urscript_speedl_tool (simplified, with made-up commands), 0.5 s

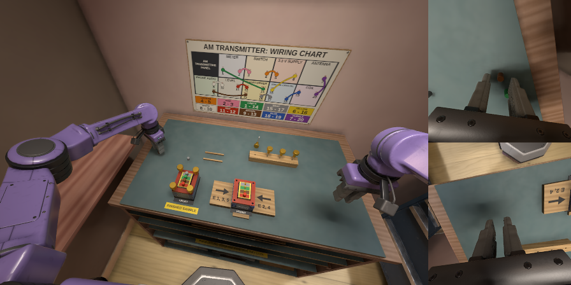R 367 460 209, 1 100 0, -98 0 18, 17. L -263 616 518, 0 100 0, -75 0 66, 32. Base. Head 5 48. Camera 662, 0 74 67, 100 0 0

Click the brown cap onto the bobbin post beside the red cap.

right: speedl(in_tool([0.000, 0.000, 0.000, 0.00, 0.00, 0.00]), a=5)
right: rq_move(209)
left: speedl(in_tool([-0.001, 0.001, 0.024, 0.00, 0.00, -0.02]), a=5)
left: rq_move(167)
set_base([0.000, 0.000, 0.000])
set_head([0.00, 0.00])
